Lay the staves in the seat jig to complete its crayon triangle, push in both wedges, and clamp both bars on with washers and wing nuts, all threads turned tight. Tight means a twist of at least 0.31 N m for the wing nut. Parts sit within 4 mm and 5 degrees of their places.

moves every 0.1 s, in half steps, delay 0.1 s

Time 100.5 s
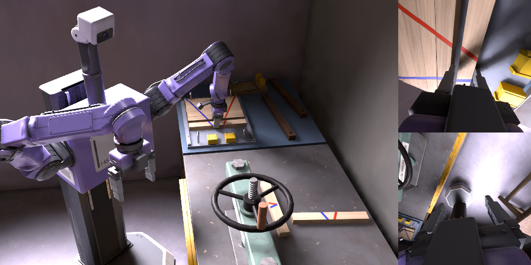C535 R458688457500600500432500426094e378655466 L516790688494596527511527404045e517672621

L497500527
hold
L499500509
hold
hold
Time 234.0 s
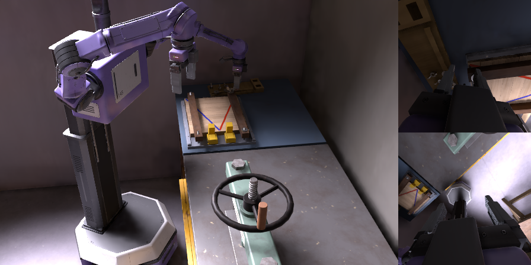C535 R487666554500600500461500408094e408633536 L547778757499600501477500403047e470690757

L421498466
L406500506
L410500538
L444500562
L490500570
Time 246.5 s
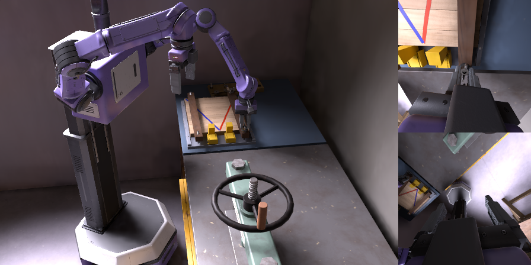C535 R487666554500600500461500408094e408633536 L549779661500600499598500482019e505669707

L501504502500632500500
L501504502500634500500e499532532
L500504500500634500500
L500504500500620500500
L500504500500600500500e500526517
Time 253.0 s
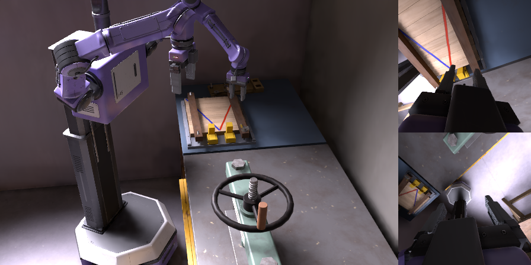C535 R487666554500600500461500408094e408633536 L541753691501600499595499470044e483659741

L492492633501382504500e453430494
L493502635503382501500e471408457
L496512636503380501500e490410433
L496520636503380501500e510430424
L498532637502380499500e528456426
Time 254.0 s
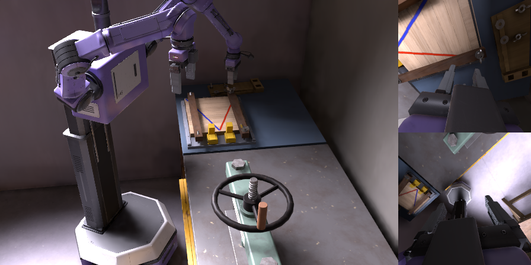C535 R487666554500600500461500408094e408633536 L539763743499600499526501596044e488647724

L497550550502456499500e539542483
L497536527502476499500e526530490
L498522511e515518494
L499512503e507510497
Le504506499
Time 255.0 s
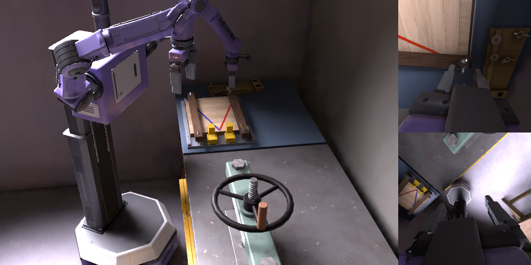C535 R487666554500600500461500408094e408633536 L539772752500600500501500600047e494653722

L512530487
L533522479500504500500
L552514463
L542504446
L510502434
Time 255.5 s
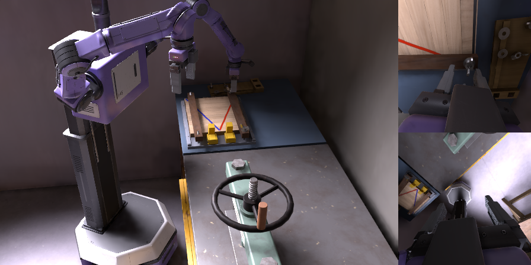C535 R487666555500600500461500408094e408633536 L543778748500600499509501600047e496658721

L461500442e500466460
L423498461
L405498497
L409500530
L442500556
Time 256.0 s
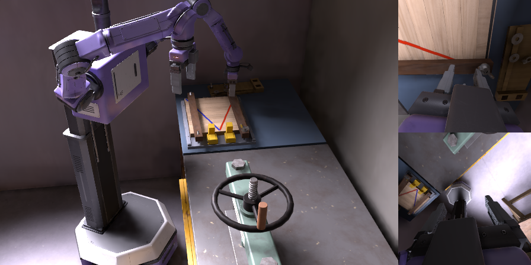C535 R487666554500600500461500408094e408633536 L535778739500600500509500600047e495652717

L485502568
L537502559
L573502541
L587500504
L579500472
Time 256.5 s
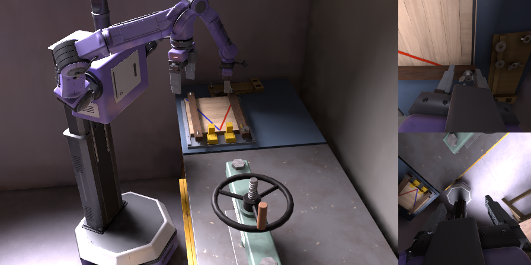C535 R487666554500600500461500408094e408633536 L536778749500600499509501600047e496657721

L553500465
hold
hold
hold
L501500497
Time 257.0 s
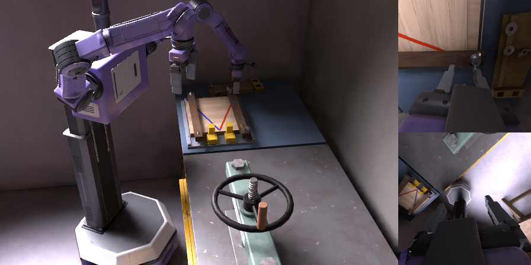C535 R487666554500600500461500408094e408633536 L545778745500600500509500600047e499659717

hold
L501498497
L501494497
L498488501
L495478504
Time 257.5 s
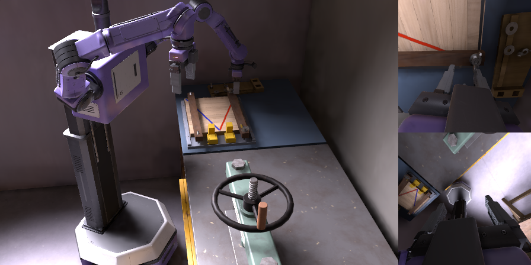C535 R487666554500600500461500408094e408633536 L545778745500600500509500600047e499659717

L485472512e483476511
L474470523
L468476529500500500497
L466484530
L474492523
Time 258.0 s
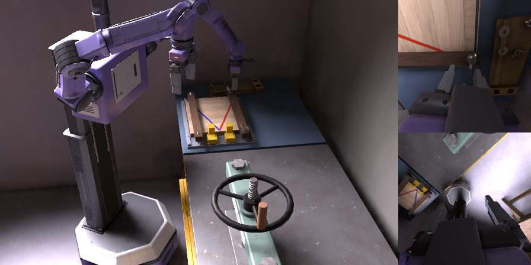C535 R487666554500600500461500408094e408633536 L542773748500600499509501600044e496654719

hold
hold
L497500503
hold
hold
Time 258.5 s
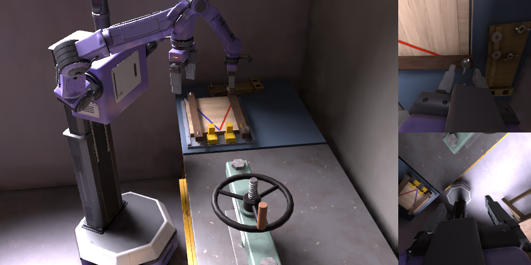C535 R487666554500600500461500408094e408633536 L539772751500600499509501600044e494653721

hold
hold
L500508500502506499500
L498518501502510499500
L499532503502514499500
L499542503500514500500
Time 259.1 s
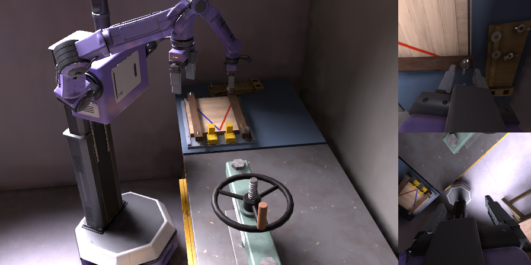C535 R487666554500600500461500408094e408633536 L538774751500600500512500599044e494654721

L499542503500512500500
L499534503
L500520500
L500510500
hold
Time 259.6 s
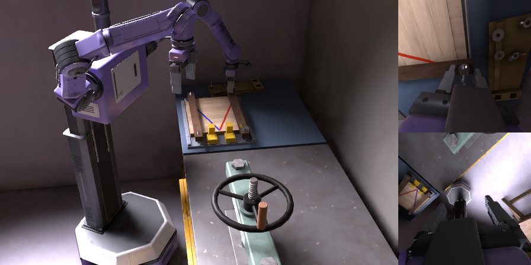C535 R487666554500600500461500408094e408633536 L538781751500600500518500598044e496659723

L500500500500500500460
L500500500500500500460
L500500500500500500471
hold
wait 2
L500500500500526500500
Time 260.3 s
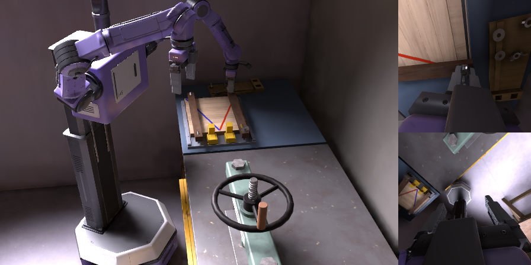C535 R487666554500600500461500408094e408633536 L538781751500600500518500598019e496659723

L500500500500556500500
L500500500500592500500
L500500500500616500500e475500541
L500500500500630500500
L500500500500636500500
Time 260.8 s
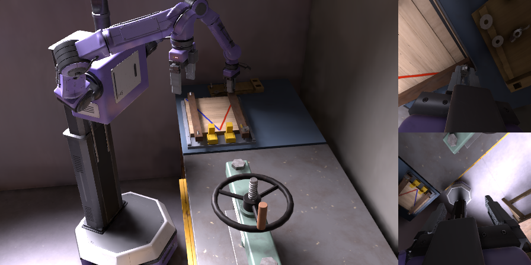C535 R487666554500600500461500408094e408633536 L538781751500600500570500571019e493659729

L500500500500636500500
L500500500500638500500e468510551
L500500500500638500500
L500500500500638500500
L500500500498638501500
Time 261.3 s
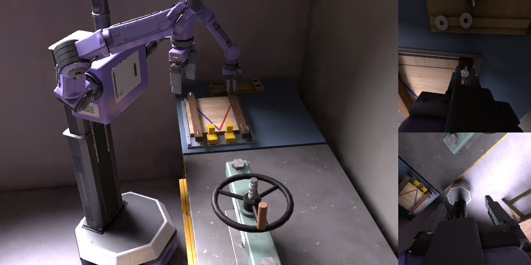C535 R487666554500600500461500408094e408633536 L538781751500600500599500484019e487661738

L500500500498634501500e464524548
L502500499498622501500
L502500499498608501500
L502500499498596501500
L502500499500590500500
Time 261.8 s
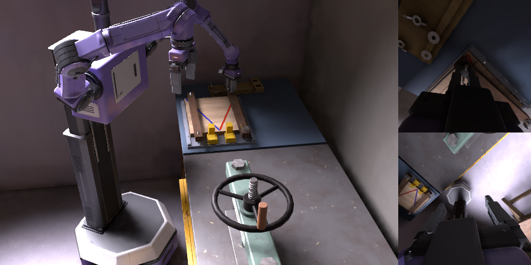C535 R487666554500600500461500408094e408633536 L538781751500600500554500416019e481665746

L502500499500588500500
L502500499500588500500e490510512
L502500499500588500500e497504503
L502500499500586500500
L500500500500572500500e498500501
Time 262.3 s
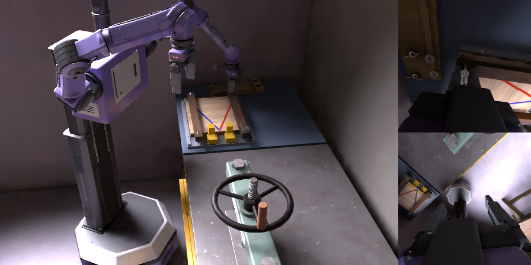C535 R487666554500600500461500408094e408633536 L538781751500600500504500400019e479667748

L497500499500554500500
L498500501500540500500e503498497
L498500501500534500500
L500500500500534500500
L500500500500534500500
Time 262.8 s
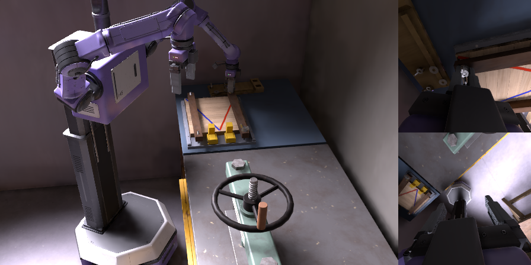C535 R487666554500600500461500408094e408633536 L538781751500600500471500404018e479667748

L500500500500498500500
hold
hold
hold
hold
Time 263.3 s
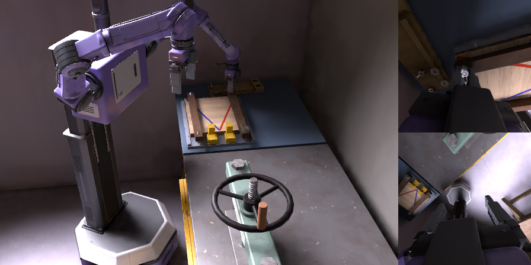C535 R487666554500600500461500408094e408633536 L539781751500600500467500405018e479666748

L500500500500494500525
hold
hold
hold
hold
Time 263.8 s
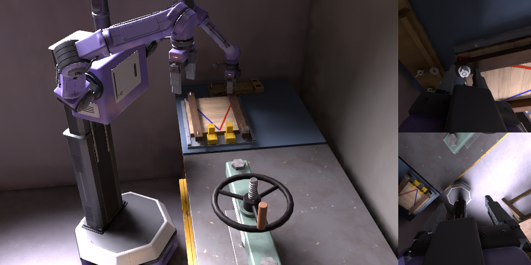C535 R487666554500600500461500408094e408633536 L539781751500600500470500405043e480666747

hold
L498496501
L498490501
L499478503500496500500
L500464504500488500500e503468484
L497456514500472500500e508452469
L495456526500452500500e511452466
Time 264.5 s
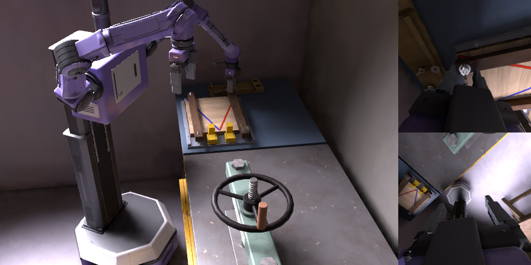C535 R487666554500600500461500408094e408633536 L538777752500600500473500404043e479662745

L491466540500426500500
L491480550500406500500
L490494559500392500500
L489502562500386500505
L488506564500382500500
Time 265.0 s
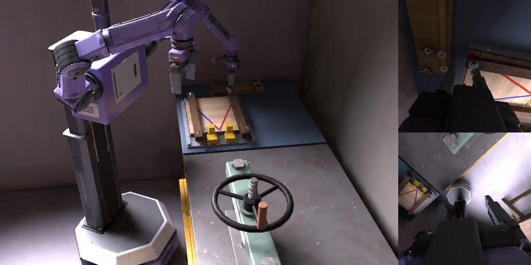C535 R487666554500600500461500408094e408633536 L537772759500600500521500402043e481657741

L488506564500382500500
L489510562500384500500e515520499
L488516558500390500500e513524501
L491526550500406500500e515530501
L492530541500424500500e514532503
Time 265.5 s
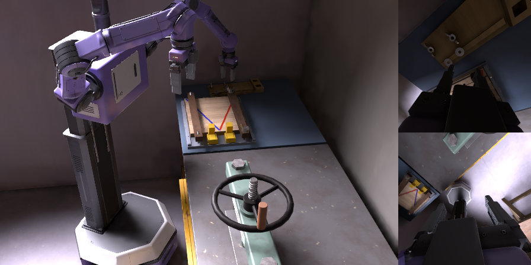C535 R487666554500600500461500408094e408633536 L534774773500600500589500454048e485661740

L495532527502450499500e510530505
L497526514502472499500
L498520505502488499500
hold
L500506500
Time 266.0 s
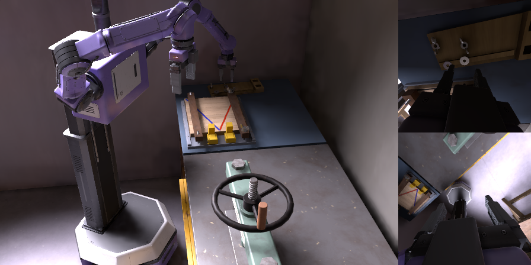C535 R487666554500600500461500408094e408633536 L534780777500600500598500482048e487665741

L500502500
hold
hold
L500512500
L500526500498500501500
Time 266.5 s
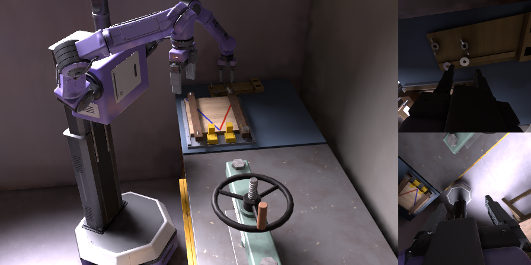C535 R487666554500600500461500408094e408633536 L533781778500600500598500482048e487666741

L500546500
L500560500
L498566501
L498560501
L500544500
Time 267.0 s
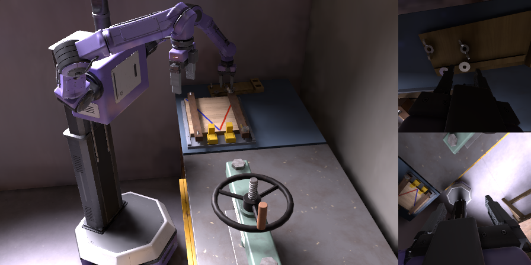C535 R487666554500600500461500408094e408633536 L533792777500600500598500482048e488675743

L500528500
L500514500
hold
hold
hold
